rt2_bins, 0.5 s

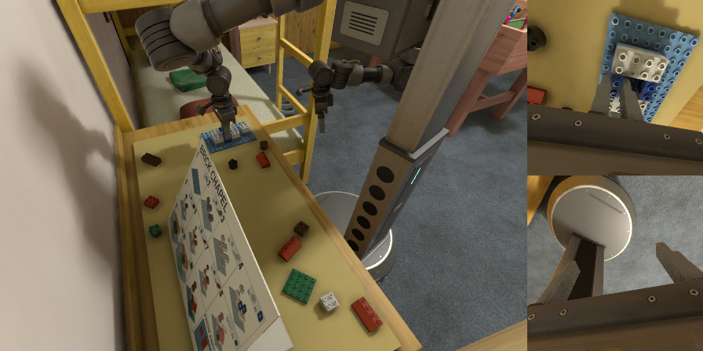R 231 16 20, -11 -14 -98, 67 -74 3, 110. L 371 391 60, 0 0 -100, 97 -24 0, 14. Base. Camera -339 788 665, 54 -43 -72, -64 -77 -1

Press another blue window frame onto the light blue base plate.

0 128 128 128 128 128 128 0 128 128 121 128 128 128 254 128 128 128
